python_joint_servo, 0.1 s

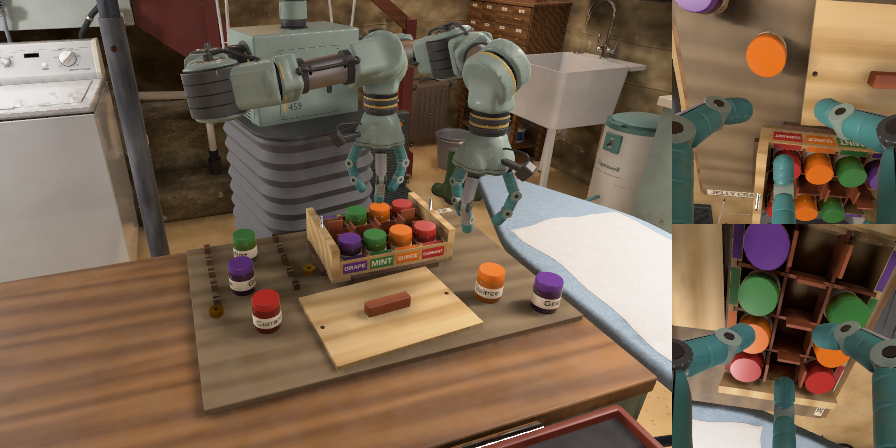R joints 97 20 -85 101 -122 118 71, 467 -42 163, 0 0 -100, -87 49 0, 50, tips 0 -33 146, 28 16 146, -28 17 146. L joints 101 -3 -103 33 -109 112 -66, 650 34 164, 0 0 -100, 44 -90 0, 54, tips 0 34 146, 30 -18 147, -30 -18 146. Torso joints 382. Base. Camera 1179 -531 549, -77 43 -47, 49 87 -1
right.servo_j([1.688, 0.345, -1.485, 1.763, -2.138, 2.058, 1.243])
right.gripper.move(0.050)
right.move_thumb(0.000, -0.033, 0.146)
right.move_index(0.028, 0.016, 0.146)
right.move_middle(-0.028, 0.017, 0.146)
left.servo_j([1.757, -0.053, -1.799, 0.570, -1.908, 1.948, -1.145])
left.gripper.move(0.054)
left.move_thumb(0.000, 0.034, 0.146)
left.move_index(0.030, -0.018, 0.147)
left.move_middle(-0.030, -0.018, 0.146)
torso.move(0.382)
base.move(0.000, 0.000, 0.000)

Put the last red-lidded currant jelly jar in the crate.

right.servo_j([1.688, 0.347, -1.485, 1.766, -2.138, 2.058, 1.243])
right.move_index(0.028, 0.017, 0.146)
left.servo_j([1.757, -0.055, -1.799, 0.570, -1.909, 1.949, -1.144])
left.move_thumb(0.000, 0.035, 0.146)
left.move_index(0.031, -0.018, 0.147)
base.move(0.000, 0.000, -0.076)
